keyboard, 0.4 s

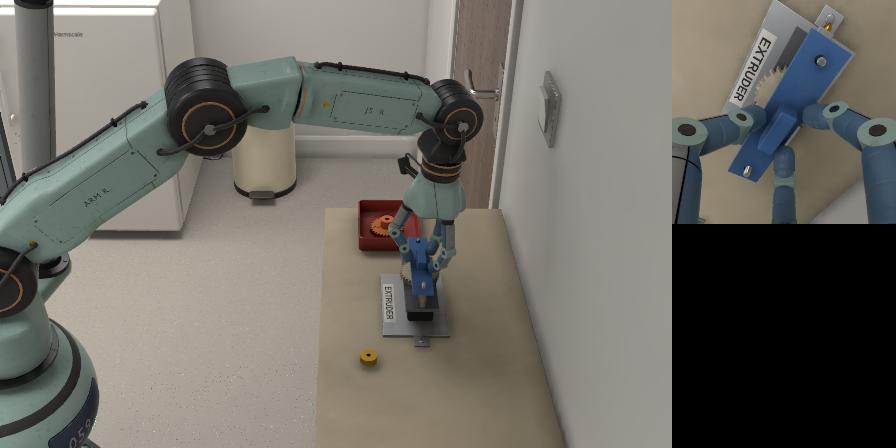R 139 788 1101, -9 100 1, 100 9 -2, 33, tips 0 -24 147, 22 12 147, -21 13 147. Base. Camera 890, 0 55 83, 100 0 0

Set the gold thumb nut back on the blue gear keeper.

> a1 r15 l1 z7 thumb 0 -4 0 index 3 2 0 middle -3 1 0
